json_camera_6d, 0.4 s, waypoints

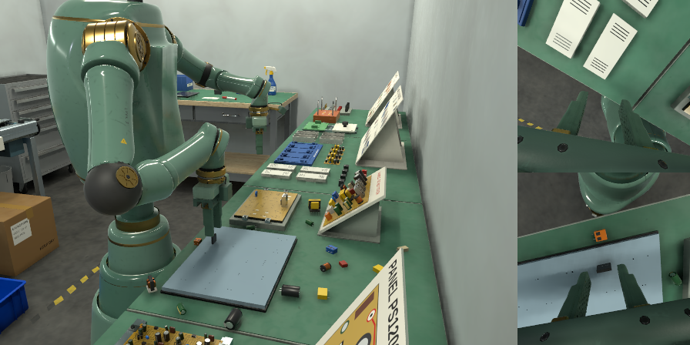R -109 131 1011, 0 95 32, 29 -31 91, 38. L 2 -84 1482, 1 95 33, 5 33 -94, 44. Base. Camera 1306, 0 -95 -32
{"right": {"position": [-0.109, 0.131, 1.011], "rotation": [-0.958, -0.092, 0.270, 0.285, -0.310, 0.907], "gripper": 0.038}, "left": {"position": [0.002, -0.084, 1.482], "rotation": [0.999, -0.028, 0.044, 0.051, 0.326, -0.944], "gripper": 0.044}, "base": [0.000, 0.000, 0.000]}

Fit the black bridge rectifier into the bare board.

{"right": {"position": [-0.109, 0.153, 1.019], "rotation": [-0.958, -0.084, 0.273, 0.285, -0.310, 0.907], "gripper": 0.038}, "left": {"position": [0.002, -0.084, 1.482], "rotation": [0.999, -0.028, 0.044, 0.051, 0.326, -0.944], "gripper": 0.044}, "base": [0.000, 0.000, 0.000]}
